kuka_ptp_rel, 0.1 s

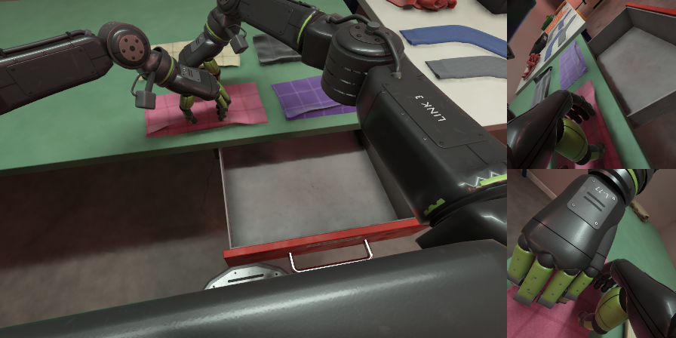R joints 84 1 -89 34 121 -69 -70, 596 38 848, 1 1 -100, -8 100 1, 48, tips 15 15 124, 21 78 125, 4 78 125, -12 79 121, -28 81 109. L joints 87 32 -95 89 106 -50 -37, 500 31 850, 6 1 -100, -8 100 0, 48, tips 15 -15 124, 21 -78 125, 4 -78 125, -13 -79 122, -27 -81 109. Torso joints 342. Base. Head -10 60. Camera 90 -10 1293, 49 -8 -87, -17 -99 0

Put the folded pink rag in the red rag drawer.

R: PTP_REL {A1 -0.03, A2 0.13, A3 0.01, A4 0.27, A5 -0.06, A6 0.09, A7 0.12}
L: PTP_REL {A1 0.92, A2 -0.07, A3 -1.36, A4 0.07, A5 0.98, A6 0.84, A7 -0.28}
L: GRIP(48.1)
SET_torso({t1 -2.2})
